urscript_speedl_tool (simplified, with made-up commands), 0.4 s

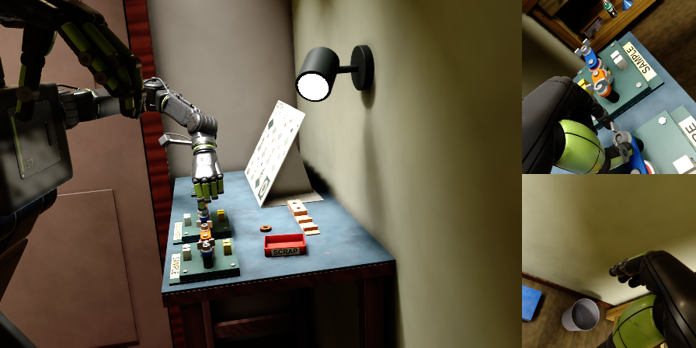R -189 43 474, -1 100 0, 100 1 -7, 96, tips 15 -12 123, 21 106 124, 4 106 125, -13 107 122, -28 104 102. L -174 378 1116, 0 100 -4, -11 4 99, 11, tips 24 -29 125, 15 -67 126, 6 -43 74, -10 -40 66, -22 -39 60. Base. Camera 459, -2 26 97, 100 8 0

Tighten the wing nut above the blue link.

right: speedl(in_tool([-0.001, -0.001, 0.000, 0.00, 0.00, 0.00]), a=5)
right: rq_move(0)
right: set_thumb([0.000, 0.000, 0.000])
right: set_index([0.000, 0.000, 0.000])
right: set_middle([0.000, 0.000, 0.000])
right: set_ring([0.000, 0.000, 0.000])
right: set_little([0.000, 0.000, 0.000])
left: speedl(in_tool([-0.004, 0.002, -0.001, 0.00, -0.01, -0.14]), a=5)
left: rq_move(255)
left: set_thumb([0.001, -0.014, -0.004])
left: set_index([0.001, 0.013, -0.003])
left: set_middle([0.000, 0.000, -0.008])
left: set_ring([0.000, 0.000, -0.007])
left: set_little([0.001, 0.000, -0.007])
set_base([0.000, 0.000, 0.000])
